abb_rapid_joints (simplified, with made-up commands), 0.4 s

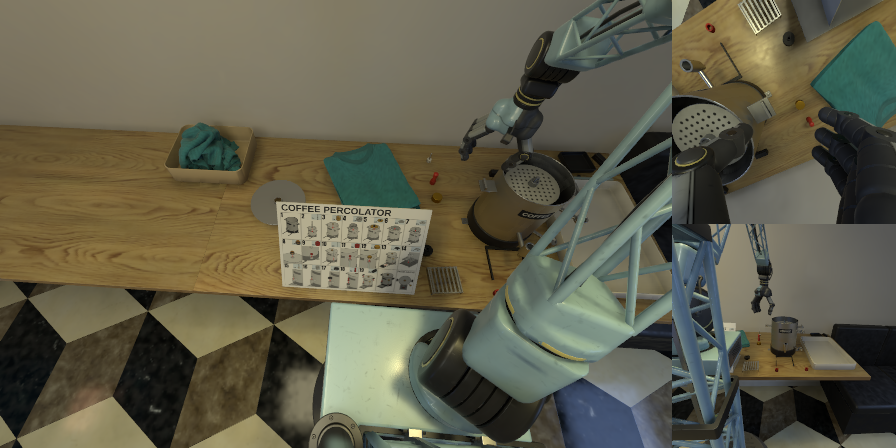R joints 32 22 18 113 -7 46 -72, 619 -165 314, 1 3 -100, 48 88 3, 84, tips 0 -55 176, 30 53 178, 0 53 178, -30 53 178. Torso joints 571. Base. Camera 7 209 926, 50 4 -86, 8 -100 0
MoveAbsJ [32.4,22.3,18.2,112.7,-6.9,46.3,-72.2], v10, fine, tool0;
g_MoveTo 84.3;
Set_thumb [0.0,-54.5,175.8];
Set_index [30.3,53.4,177.8];
Set_middle [0.0,53.0,178.2];
Set_ring [-30.3,53.0,177.9];
Set_torso [570.6];
Set_base [0.0,0.0,0.0];

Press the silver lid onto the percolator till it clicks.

MoveAbsJ [18.7,24.3,16.4,116.1,-8.1,40.5,-49.6], v400, fine, tool0;
g_MoveTo 95.3;
Set_thumb [0.0,-60.3,175.7];
Set_index [30.3,58.2,177.7];
Set_middle [0.0,57.9,178.1];
Set_ring [-30.3,57.7,177.9];
Set_base [-0.1,0.0,0.0];
